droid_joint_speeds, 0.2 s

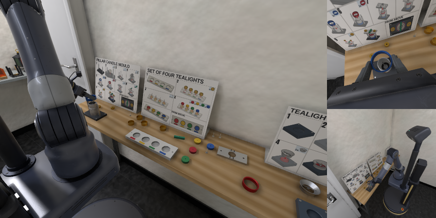R joints -68 37 103 -65 45 -61, 360 355 129, 68 -3 -73, -2 -100 3, 58. Torso joints 506. Base. Camera -91 -452 535, 73 46 -51, 54 -84 1

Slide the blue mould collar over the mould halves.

[0.00, 0.14, 0.02, -0.19, -0.09, 0.23, 0.56, 0.000, 0.000, 0.000, 0.00]
